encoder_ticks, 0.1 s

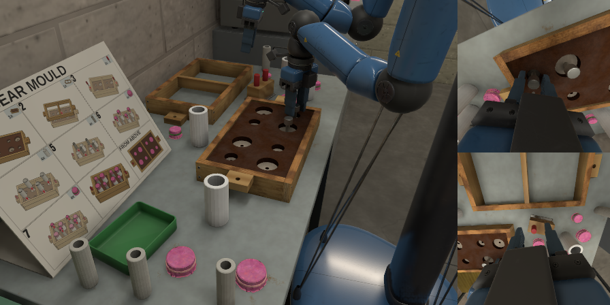R joints 0 5 116 0 -112 0, 474 -214 176, 15 0 -99, 1 -100 0, 44. L joints -49 -3 105 0 -103 -168, 301 -41 69, 0 0 -100, 60 80 0, 35. Torso joints 759. Base. Camera 248 925 555, 20 -81 -55, -97 -24 0
2044,2106,3365,2048,771,2046,44,1486,2019,3244,2047,880,140,35,759,0,0,2048

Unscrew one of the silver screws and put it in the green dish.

2044,2106,3365,2048,771,2046,44,1486,2019,3244,2047,880,141,3,759,0,0,2048
